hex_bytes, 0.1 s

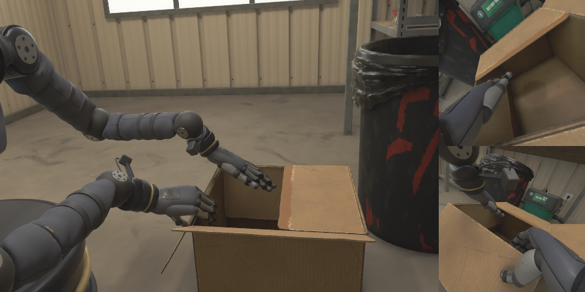R -83 454 778, 27 88 39, 94 -33 9, 44, tips 15 16 125, 21 75 126, 4 74 125, -12 75 122, -27 77 109. L 7 474 916, -1 100 0, -100 -1 3, 28, tips 56 -104 74, 27 -141 101, 5 -153 102, -17 -145 97, -40 -122 85. Camera 700, -2 34 94, 100 7 0

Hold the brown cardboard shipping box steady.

80080080080080080090C8008008008007E68008007EC8008007EC8008007EF80080C7AF84B800800800B578008008008017E27E2800800800800800800800800800
